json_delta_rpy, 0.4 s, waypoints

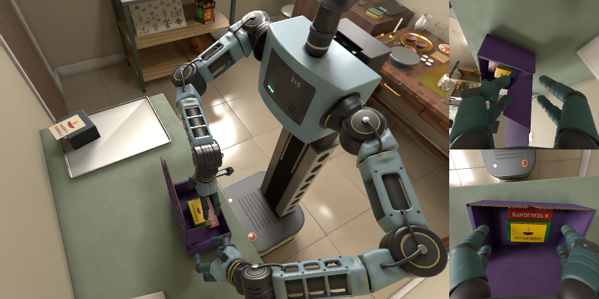R 417 79 911, 5 2 -100, 7 100 2, 111, tips 19 -62 131, 19 65 130, -19 64 130, -19 -65 130. L 484 254 947, 16 -64 -75, 95 31 -7, 43, tips 19 30 131, 19 -29 131, -19 -30 131, -19 30 131. Base. Camera 596 433 1723, -33 -49 -81, -87 48 7

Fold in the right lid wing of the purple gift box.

{"right": {"position": {"x": -18.1, "y": -45.6, "z": 20.7}, "rotation": {"roll": 1.4, "pitch": -6.4, "yaw": 10.0}, "grip": 0.67, "thumb": {"thumb_x": 0.0, "thumb_y": 19.4, "thumb_z": 0.5}, "index": {"index_x": 0.0, "index_y": -18.8, "index_z": 0.9}, "middle": {"middle_x": 0.0, "middle_y": -17.3, "middle_z": 0.9}, "ring": {"ring_x": 0.0, "ring_y": 17.8, "ring_z": 0.9}}, "left": {"position": {"x": -42.2, "y": 2.4, "z": -4.1}, "rotation": {"roll": 15.8, "pitch": 5.1, "yaw": 17.6}, "thumb": {"thumb_x": 0.0, "thumb_y": 0.1, "thumb_z": 0.1}, "index": {"index_x": 0.0, "index_y": -0.6, "index_z": 0.1}, "middle": {"middle_x": 0.0, "middle_y": -0.1, "middle_z": 0.3}, "ring": {"ring_x": 0.0, "ring_y": 0.1, "ring_z": 0.1}}, "base": {"forward": 0.0, "left": -0.1, "turn_left": 0.0}}
